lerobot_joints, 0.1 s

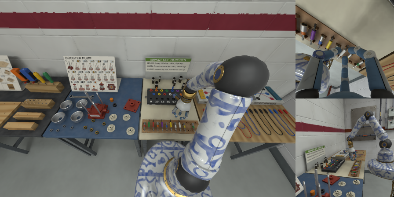R joints 19 23 11 122 -3 45 79, 399 -51 78, -15 6 -99, 6 -100 -7, 21, tips 0 -19 147, 16 9 146, -16 10 147. Torso joints 539. Base. Camera 16 153 728, 63 2 -78, 3 -100 0
{"j1.pos": 19.5, "j2.pos": 22.8, "j3.pos": 10.7, "j4.pos": 121.7, "j5.pos": -2.6, "j6.pos": 44.8, "j7.pos": 78.8, "grip.pos": 15, "thumb_x.pos": 0.0, "thumb_y.pos": -18.5, "thumb_z.pos": 146.7, "index_x.pos": 16.0, "index_y.pos": 9.4, "index_z.pos": 146.4, "middle_x.pos": -16.0, "middle_y.pos": 9.5, "middle_z.pos": 146.9, "t1.pos": 539.1, "forward.pos": 0.0, "left.pos": 0.0, "turn_left.pos": 0.0}

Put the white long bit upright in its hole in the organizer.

{"j1.pos": 19.8, "j2.pos": 27.6, "j3.pos": 9.4, "j4.pos": 118.3, "j5.pos": -4.1, "j6.pos": 52.3, "j7.pos": 77.5, "grip.pos": 15, "thumb_x.pos": 0.0, "thumb_y.pos": -18.7, "thumb_z.pos": 146.7, "index_x.pos": 16.0, "index_y.pos": 8.9, "index_z.pos": 146.8, "middle_x.pos": -16.0, "middle_y.pos": 9.7, "middle_z.pos": 147.1, "t1.pos": 539.1, "forward.pos": -0.2, "left.pos": -0.1, "turn_left.pos": 0.0}
